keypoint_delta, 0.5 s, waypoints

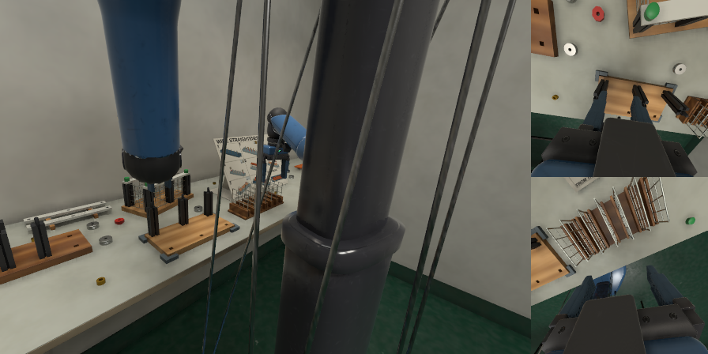R 49 275 899, 0 100 0, 82 0 57, 94. L -319 274 723, 0 100 1, 65 0 76, 45. Base. Camera 439, 2 30 95, 100 -7 0

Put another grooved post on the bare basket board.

R500500500 L347508377500500499500499499 B500500500
